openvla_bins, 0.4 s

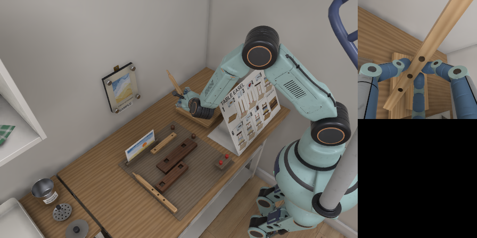R 28 -105 1303, -26 -27 93, 83 -55 7, 16, tips 0 -20 146, 10 9 143, -10 9 143. Base. Camera 1862, -2 -68 -73

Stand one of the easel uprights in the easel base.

135 83 150 162 157 199 1 128 128 128 128 128 128 128 128 128 128 128 128
